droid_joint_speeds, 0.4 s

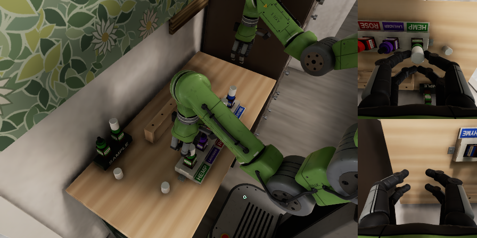R joints 23 -15 50 75 126 140 12, 432 -349 138, 0 0 -100, -2 100 0, 34, tips 19 -25 147, 18 25 147, -18 25 146, -18 -25 146. L joints -7 -12 19 109 115 155 33, 393 153 126, 0 -2 -100, -1 100 -2, 21, tips 18 18 146, 18 -19 146, -18 -6 143, -18 7 143. Torso joints 839. Base. Camera 208 511 763, 32 -53 -78, -84 -54 2

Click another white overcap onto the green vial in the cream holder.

[0.00, 0.00, 0.00, 0.00, 0.00, 0.00, 0.00, 0.73, 0.000, 0.000, 0.000, 0.000, 0.000, 0.000, 0.000, 0.000, 0.000, 0.000, 0.000, 0.000, 0.00, 0.04, -0.11, 0.02, 0.11, -0.13, 0.11, 0.95, 0.000, 0.014, 0.006, 0.000, -0.023, 0.011, 0.000, -0.020, 0.009, 0.000, 0.020, 0.009, 0.000, 0.000, 0.000, 0.000]
